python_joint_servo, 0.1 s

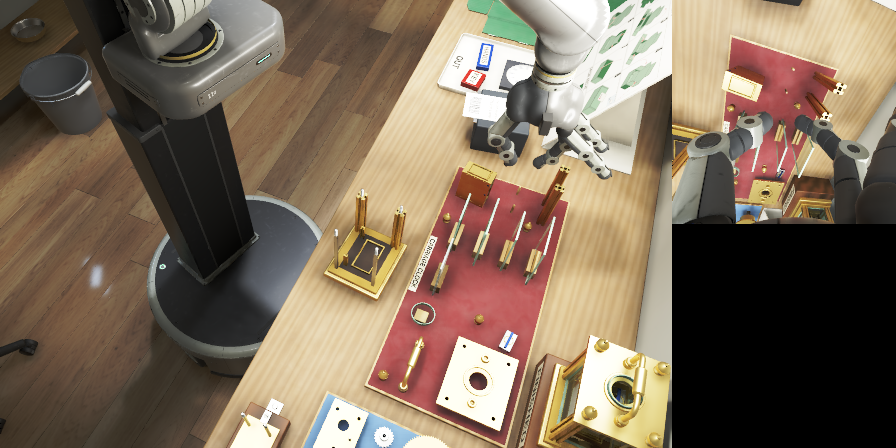R joints -8 44 25 88 -38 58 -5, 634 276 174, 6 4 -100, 86 50 7, 26, tips 0 -26 176, 30 124 157, 0 24 178, -30 125 157. Torso joints 872. Base. Camera 799 -410 885, -38 41 -83, 75 66 -1
arm.servo_j([-0.141, 0.763, 0.440, 1.527, -0.655, 1.007, -0.091])
arm.gripper.move(0.026)
arm.move_thumb(0.000, -0.026, 0.176)
arm.move_index(0.030, 0.124, 0.157)
arm.move_middle(0.000, 0.024, 0.178)
arm.move_ring(-0.030, 0.125, 0.157)
torso.move(0.872)
base.move(0.000, 0.000, 0.000)

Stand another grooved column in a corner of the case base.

arm.servo_j([-0.256, 0.856, 0.372, 1.339, -0.661, 1.086, 0.071])
arm.gripper.move(0.027)
